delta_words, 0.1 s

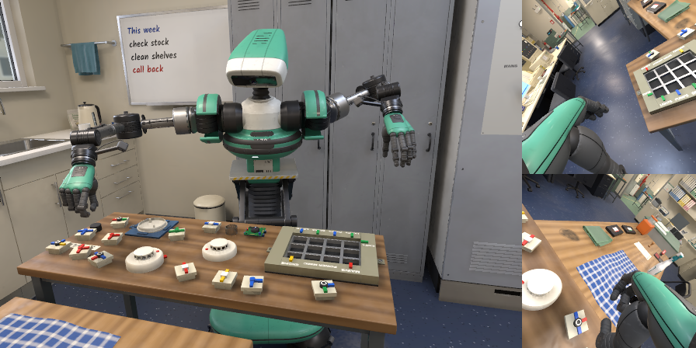R -471 340 836, 1 100 -3, 14 -4 -99, 18, tips 16 24 107, 17 70 108, 6 44 74, -10 41 66, -21 39 60. L 396 252 1011, 1 100 0, 1 0 100, 96, tips 15 12 123, 21 -106 124, 4 -106 125, -13 -107 122, -28 -104 102. Base. Camera 1287, -1 28 96, 100 3 0

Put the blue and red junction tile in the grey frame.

R down 34 open 1t500500500i500500500m500500500r500500500l500500500 L right 0 B500500500
